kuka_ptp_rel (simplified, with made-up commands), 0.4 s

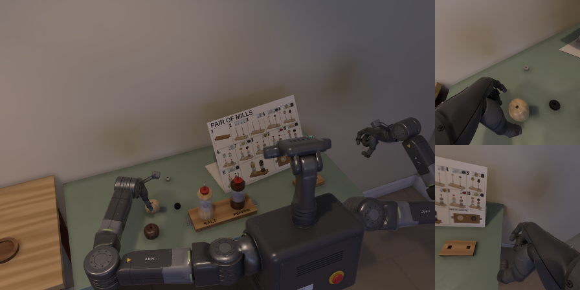R joints 146 110 -105 115 -89 81 -147, 370 -471 175, 12 38 -92, 95 -30 0, 29, tips 16 17 107, 16 77 107, 6 43 74, -10 40 66, -21 40 59. L joints 92 75 -83 101 84 -52 33, 539 351 66, 0 -27 -96, -100 0 0, 57, tips 15 2 124, 15 -96 125, 6 -44 75, -10 -40 66, -21 -39 60. Torso joints 200. Base. Camera -531 452 1164, 73 -27 -63, -36 -93 -2

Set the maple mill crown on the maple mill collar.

L: PTP_REL {A1 -1.12, A2 -0.25, A3 -0.44, A4 0.28, A5 -1.14, A6 1.36, A7 0.85}
L: GRIP(51.4)
L: SET_thumb({thumb_x -0.1, thumb_y -5.1, thumb_z 0.0})
L: SET_index({index_x -0.1, index_y 4.9, index_z 0.3})
